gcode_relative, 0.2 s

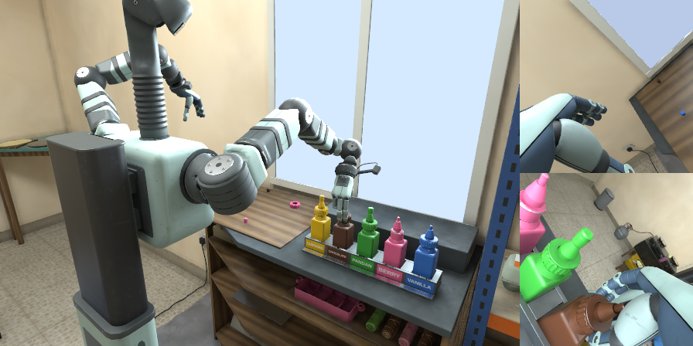R 481 -278 147, -1 0 -100, -97 -24 1, 36, tips 1 14 103, 22 62 105, 8 64 106, -8 36 47. L 441 331 394, 0 0 -100, -99 -17 0, 81, tips 13 10 103, 18 -89 104, 3 -89 105, -11 -90 102. Base. Camera -377 -681 593, 72 61 -32, 64 -77 -2

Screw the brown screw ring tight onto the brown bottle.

T1 G91 G1 X0.1 Y0.5 Z1.5 A0.2 B-0.1 C1.2 S38.4
T1 M100 (thumb) 0.5 -2.9 -0.6
T1 M100 (index) 0.5 3.8 0.2
T1 M100 (middle) 0.0 3.1 0.0
T2 G91 G1 X0.2 Y0.4 Z-0.2
